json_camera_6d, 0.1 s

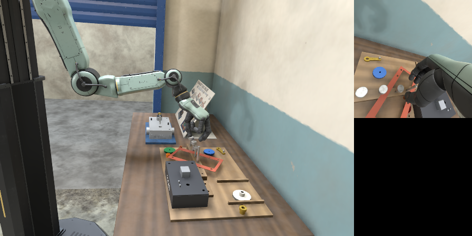R 82 74 1035, -9 94 33, 89 22 -40, 34, tips 20 30 148, 30 83 150, 8 83 149, -14 48 79. Base. Camera 1343, 7 -94 -32
{"arm": {"position": [0.082, 0.074, 1.035], "rotation": [0.443, -0.257, 0.859, 0.892, 0.219, -0.395], "gripper": 0.034, "thumb": [0.020, 0.030, 0.148], "index": [0.030, 0.083, 0.150], "middle": [0.008, 0.083, 0.149], "ring": [-0.014, 0.048, 0.079]}, "base": [0.000, 0.000, 0.000]}

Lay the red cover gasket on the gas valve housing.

{"arm": {"position": [0.084, 0.097, 1.043], "rotation": [0.364, -0.276, 0.889, 0.929, 0.172, -0.327], "gripper": 0.033, "thumb": [0.020, 0.031, 0.148], "index": [0.030, 0.083, 0.150], "middle": [0.008, 0.083, 0.150], "ring": [-0.014, 0.049, 0.080]}, "base": [0.000, 0.000, 0.000]}
